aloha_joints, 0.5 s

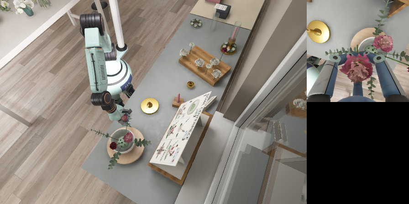R joints 53 17 109 27 48 29, 336 -340 236, 27 8 -96, -16 -98 -12, 0, tips 0 -10 145, 7 4 145, -5 3 143. Torso joints 303. Base. Camera 760 -616 1236, -30 40 -87, 87 49 -7
[0.932, 0.297, 1.905, 0.478, 0.833, 0.505, 0.00, 0.000, -0.010, 0.145, 0.007, 0.004, 0.145, -0.005, 0.003, 0.143, 0.303, 0.000, 0.000, 0.000]

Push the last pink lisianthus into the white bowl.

[1.110, 0.441, 1.775, 0.558, 0.885, 0.273, 0.00, 0.001, -0.004, 0.142, 0.003, -0.003, 0.141, -0.006, 0.003, 0.143, 0.303, 0.000, 0.000, 0.000]
